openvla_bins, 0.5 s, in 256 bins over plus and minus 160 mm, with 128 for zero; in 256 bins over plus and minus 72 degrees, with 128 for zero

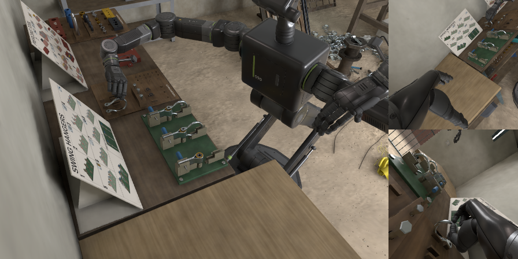R -295 -112 1237, -7 98 19, 54 20 -82, 0, tips 18 38 105, 19 54 107, 6 43 68, -10 40 60, -21 39 54. L 369 -20 806, -2 71 71, 98 -14 16, 96, tips 15 12 123, 21 -106 124, 4 -106 125, -13 -107 122, -28 -104 102. Base. Camera 861, 2 -71 -71

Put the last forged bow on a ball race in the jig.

129 116 115 128 128 128 0 128 128 128 128 128 128 128 128 126 128 129 126 127 129 126 128 128 128 128 128 128 255 128 128 128 128 128 128 128 128 128 128 128 128 128 128 128 128 128 128
